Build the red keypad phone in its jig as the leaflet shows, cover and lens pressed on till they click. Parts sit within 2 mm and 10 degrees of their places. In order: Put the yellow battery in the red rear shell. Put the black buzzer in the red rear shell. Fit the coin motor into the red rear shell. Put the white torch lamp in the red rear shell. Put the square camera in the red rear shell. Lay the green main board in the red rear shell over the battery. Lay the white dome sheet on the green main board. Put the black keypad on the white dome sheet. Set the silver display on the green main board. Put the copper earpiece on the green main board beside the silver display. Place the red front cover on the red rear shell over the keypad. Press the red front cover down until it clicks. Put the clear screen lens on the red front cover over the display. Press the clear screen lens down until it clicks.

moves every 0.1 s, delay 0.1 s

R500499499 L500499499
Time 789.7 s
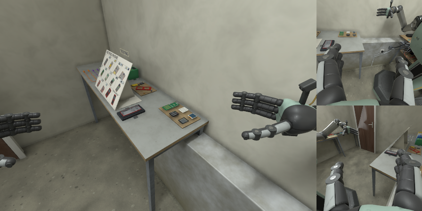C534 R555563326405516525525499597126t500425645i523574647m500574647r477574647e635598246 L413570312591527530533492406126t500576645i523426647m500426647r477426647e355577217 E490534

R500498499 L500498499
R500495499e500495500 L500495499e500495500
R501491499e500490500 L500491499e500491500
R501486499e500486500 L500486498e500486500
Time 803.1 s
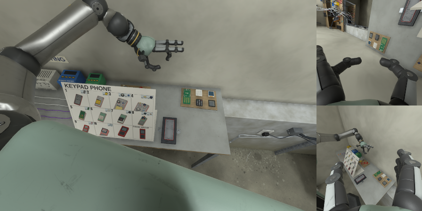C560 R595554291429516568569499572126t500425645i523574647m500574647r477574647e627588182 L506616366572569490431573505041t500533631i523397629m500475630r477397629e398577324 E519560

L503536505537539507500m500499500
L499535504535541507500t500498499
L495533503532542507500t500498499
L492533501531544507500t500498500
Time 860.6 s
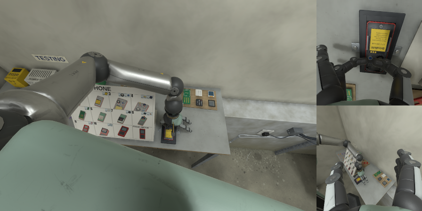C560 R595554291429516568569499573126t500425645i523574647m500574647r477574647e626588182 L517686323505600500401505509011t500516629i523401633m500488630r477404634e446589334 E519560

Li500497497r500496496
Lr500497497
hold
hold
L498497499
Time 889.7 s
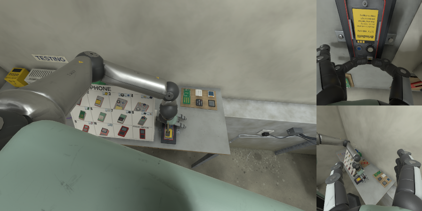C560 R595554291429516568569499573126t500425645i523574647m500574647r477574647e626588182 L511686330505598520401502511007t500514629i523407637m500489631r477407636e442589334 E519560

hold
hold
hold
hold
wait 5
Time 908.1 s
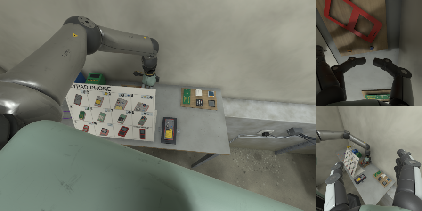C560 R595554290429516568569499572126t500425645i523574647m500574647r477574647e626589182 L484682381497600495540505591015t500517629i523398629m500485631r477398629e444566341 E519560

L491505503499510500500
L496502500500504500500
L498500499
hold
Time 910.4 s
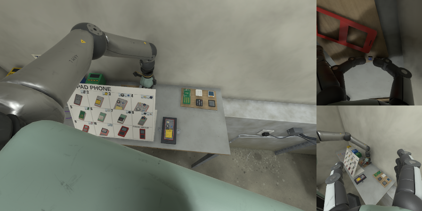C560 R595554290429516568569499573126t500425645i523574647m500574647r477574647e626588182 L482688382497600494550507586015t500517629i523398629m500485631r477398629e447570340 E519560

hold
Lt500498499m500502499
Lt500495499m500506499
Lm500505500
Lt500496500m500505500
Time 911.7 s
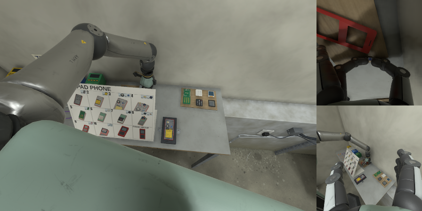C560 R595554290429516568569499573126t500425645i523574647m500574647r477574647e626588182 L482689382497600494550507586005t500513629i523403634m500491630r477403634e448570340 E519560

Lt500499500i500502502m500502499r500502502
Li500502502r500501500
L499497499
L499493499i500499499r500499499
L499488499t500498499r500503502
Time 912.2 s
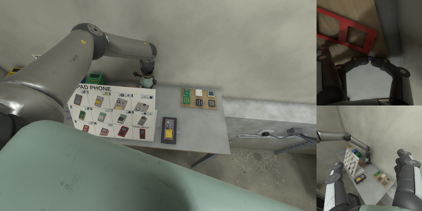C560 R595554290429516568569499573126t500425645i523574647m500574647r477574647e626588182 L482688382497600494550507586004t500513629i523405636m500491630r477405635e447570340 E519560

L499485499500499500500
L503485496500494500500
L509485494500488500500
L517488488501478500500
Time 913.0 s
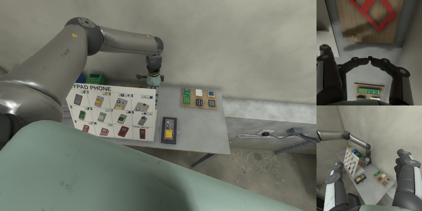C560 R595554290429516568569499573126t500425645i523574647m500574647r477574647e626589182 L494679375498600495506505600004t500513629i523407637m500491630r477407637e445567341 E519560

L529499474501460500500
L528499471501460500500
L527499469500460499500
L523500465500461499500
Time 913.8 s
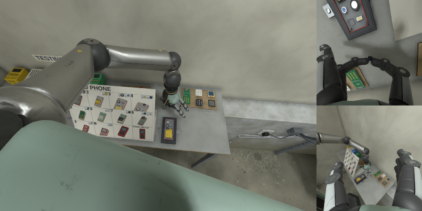C560 R595554290428516568569499573126t500425645i523574647m500574647r477574647e626588182 L516679347504600498410505544004t500513629i523407637m500491630r477407637e446581337 E519560

L499505457499477498500e493514494
L498504471499486499500
L498502485499493499500
L499501494
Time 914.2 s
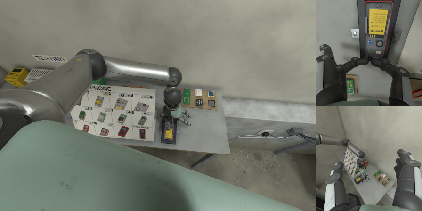C560 R595554291428516568569499573126t500425645i523574647m500574647r477574647e626589182 L517681330507600500401507511004t500513629i523407637m500491630r477407637e443587335 E519560

L499500499500499500500
hold
hold
hold
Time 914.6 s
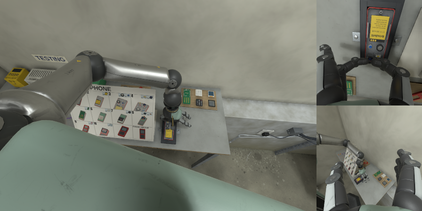C560 R595554291429516568569499573126t500425645i523574647m500574647r477574647e626588182 L517682328507600499401507508004t500513629i523407637m500491630r477407637e443588334 E519560

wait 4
L498501500
L498502500
L498504500
L499505499
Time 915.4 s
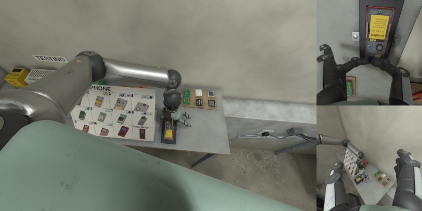C560 R595554291429516568569499573126t500425645i523574647m500574647r477574647e626588182 L517682329507600499401507509004t500513629i523407637m500491630r477407637e442588334 E519560

L499506499
L499505499
L499503499
L499502499
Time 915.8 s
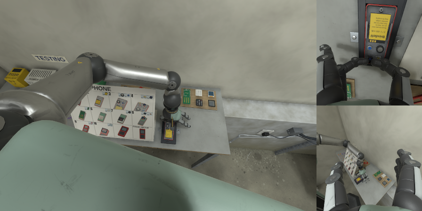C560 R595554291429516568569499573126t500425645i523574647m500574647r477574647e626588182 L517685329507600499401507508004t500513629i523407637m500491630r477407637e443590333 E519560

hold
hold
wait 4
Lt500499499i500498499m500501500
Lt500499500i500499500m500501500
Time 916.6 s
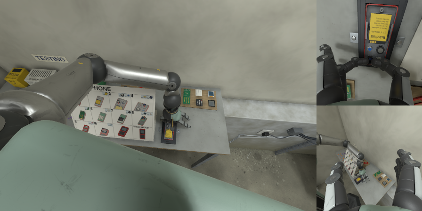C560 R595554291429516568569499573126t500425645i523574647m500574647r477574647e626588182 L517686329507600499401507509004t500513629i523407637m500491630r477407637e443590333 E519560

Lt500501500m500499500
hold
Lt500502500m500498500
Lt500504500i500496497m500495500r500496497
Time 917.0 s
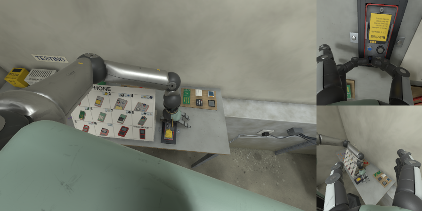C560 R595554291429516568569499573126t500425645i523574647m500574647r477574647e626588182 L517686329507600499401507509005t500514629i523407637m500491631r477407637e443590333 E519560

Lt500502500i500494496r500493495
Li500492494r500492494
Li500496496r500494495
Li500495496m500499500
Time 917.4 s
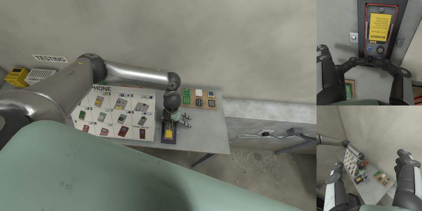C560 R595554291429516568569499573126t500425645i523574647m500574647r477574647e626588182 L517686329507600499401507508012t500516629i523403634m500486631r477401632e443590333 E519560

Lr500498498
hold
Li500499499
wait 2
L499496500
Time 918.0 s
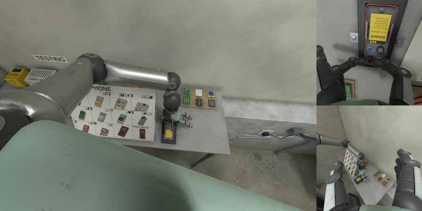C560 R595554291429516568569499573126t500425645i523574647m500574647r477574647e626588182 L517686329507600499401507508013t500516629i523398629m500486631r477398629e443590333 E519560

L499492500t500502500m500498500
L499487501t500505500m500495500
L501483503t500508500m500492500e505485507
L508482512500499500500t500507500e512479509
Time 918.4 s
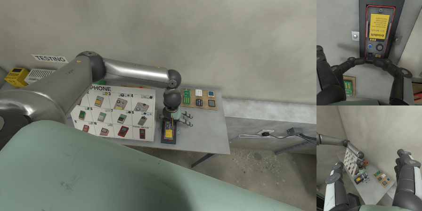C560 R595554291429516568569499573126t500425645i523574647m500574647r477574647e626588182 L517682329507600499401507508018t500519629i523398629m500483631r477398629e442589334 E519560

L514484522e517481507
L517489527500499500500e520488504
L518494528500499500500
L512497520500499500500
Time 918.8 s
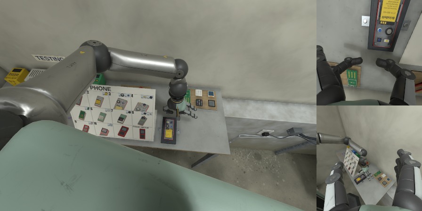C560 R595554291429516568569499572126t500425645i523574647m500574647r477574647e626588182 L523676339507600500400507507029t500524629i523398629m500478631r477398629e448581337 E519560

L506498511
hold
hold
hold
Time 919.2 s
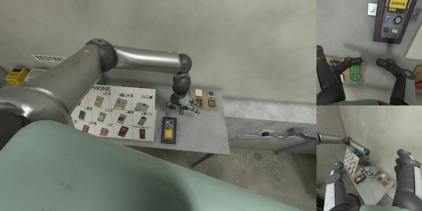C560 R595554290429516568569499573126t500425645i523574647m500574647r477574647e626588182 L526675343507600499400507506030t500525629i523398629m500477631r477398629e453580337 E519560

hold
hold
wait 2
B500497499
B502489496
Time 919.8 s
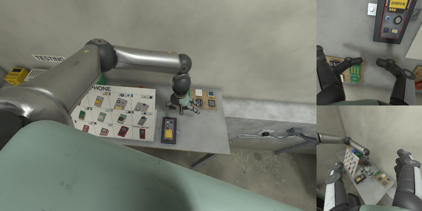C560 R595554291429516568569499573126t500425645i523574647m500574647r477574647e626588182 L526675343507600500400507506030t500525629i523398629m500477631r477398629e453580337 E519560

B504477491
B505465486
B506456482
B507449479
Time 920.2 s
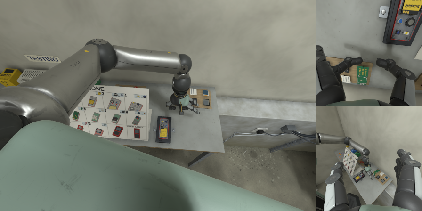C560 R596553290429516568569498572126t500425645i523574647m500574647r477574647e629588181 L527676343508600499400508506030t500525629i523398629m500477631r477398629e455580336 E519560

B508445477
B508445478
B507446478
B506451480
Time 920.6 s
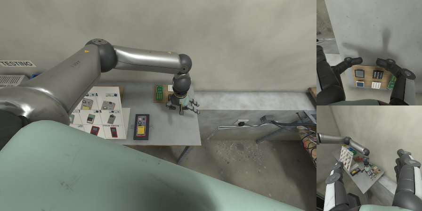C560 R595554290429515568569499572126t500425645i523574647m500574647r477574647e626588182 L526675343507600500400507506030t500525629i523398629m500477631r477398629e452580337 E519560

B506458482
B505466486
B503476490
B502489495
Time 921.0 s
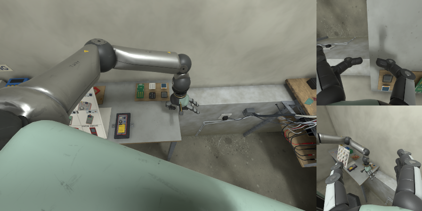C560 R594554291428515568569499573126t500425645i523574647m500574647r477574647e625588182 L525675344507600500400507506030t500525629i523398629m500477631r477398629e451580337 E519560

hold
hold
hold
hold
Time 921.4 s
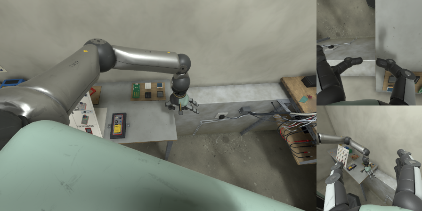C560 R594553291429516568569498573126t500425645i523574647m500574647r477574647e626588182 L525675344507600500400507506030t500525629i523398629m500477631r477398629e452580337 E519560

hold
hold
hold
hold
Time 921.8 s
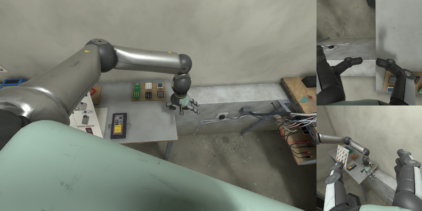C560 R595554290428515568569499573126t500425645i523574647m500574647r477574647e626588182 L526675343507600500400507506030t500525629i523398629m500477631r477398629e452580337 E519560

hold
R498499499 L499499499
hold
hold
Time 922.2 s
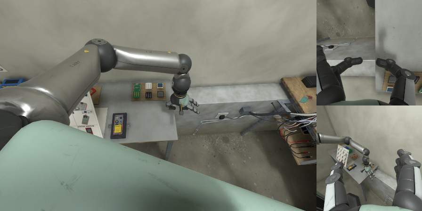C560 R595553290429516568569499573126t500425645i523574647m500574647r477574647e626588182 L526675343507600500400507506030t500525629i523398629m500477631r477398629e453580337 E519560

hold
hold
hold
Lt500501500m500499500
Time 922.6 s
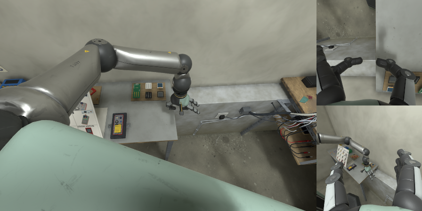C560 R595554290429516568569499573126t500425645i523574647m500574647r477574647e626588182 L526675343507600500400507506030t500525629i523398629m500477631r477398629e453580337 E519560

L497499500t500504500m500495500
L494499502t500508501m500492500
L484499509
L473500517500499500500t500505500
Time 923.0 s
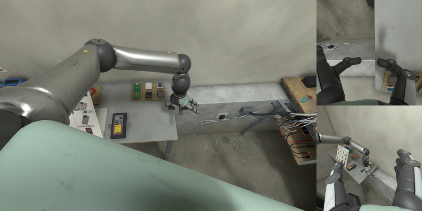C560 R595554290429516568569499573126t500425645i523574647m500574647r477574647e626588182 L525675344507600500400507506036t500527629i523398629m500473631r477398629e452580337 E519560

L460500524500498501500
L451499530500498501500
L447499532500498501500t500501500
L446500533500498501500
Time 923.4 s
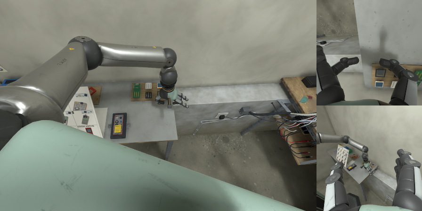C560 R595554290429516568569499573126t500425645i523574647m500574647r477574647e626588182 L510675354506600500400506504045t500532629i523398629m500469631r477398629e439578338 E519560

L448500532500498501500e469489498
L448501532500497500500
L447505533500497501500
L448508531500498501500
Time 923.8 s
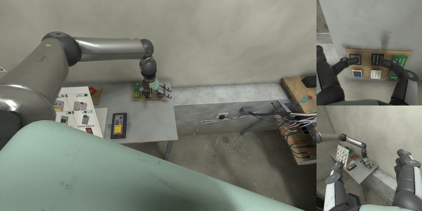C560 R595554290429516568569499572126t500425645i523574647m500574647r477574647e626588182 L487676369505600500400505501046t500532629i523398629m500469631r477398629e424574337 E519560

L452510529
L460510524501498501500
L475508515
L486506507
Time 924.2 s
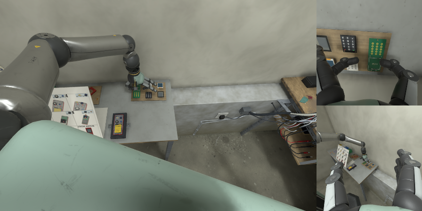C560 R595553290429516568569499572126t500425645i523574647m500574647r477574647e627588182 L467680381504600500400504498046t500532629i523398629m500469631r477398629e418574335 E519560

L495503502500500500500
hold
hold
hold
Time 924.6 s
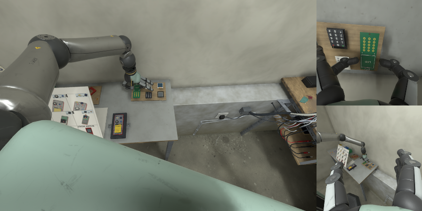C560 R595553290429516568569499573126t500425645i523574647m500574647r477574647e626588182 L463682383503600500400503497046t500532629i523398629m500469631r477398629e418575334 E519560

hold
hold
L500499499
L501499499
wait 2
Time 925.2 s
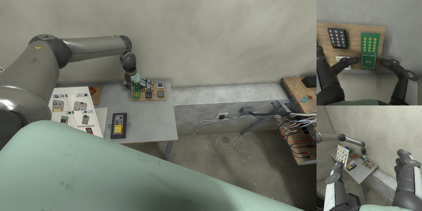C560 R595553290429516568569499573126t500425645i523574647m500574647r477574647e627588182 L463682383503600500400503497046t500532629i523398629m500469631r477398629e418575335 E519560

hold
L499499499
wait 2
L500500500
L500500502
L500502503
L501503504
